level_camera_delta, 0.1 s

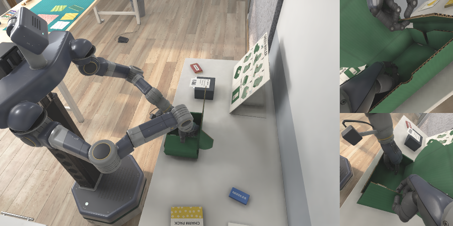R -7 868 607, -11 96 -27, 36 29 89, 0, tips 17 38 102, 19 50 111, 7 45 62, -10 43 56, -22 42 51. L -25 966 752, 8 100 -5, -94 9 33, 0, tips 33 -78 94, 30 -104 123, 5 -40 64, -10 -38 59, -22 -37 55. Base. Camera 973, -6 74 67, 100 8 0

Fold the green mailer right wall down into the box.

R502500498501499499500t501506499i502488491m500500500r500499500l500500500 L495520501505501509500t500500500i498516503m500500500r500501500l500500501 B500500500
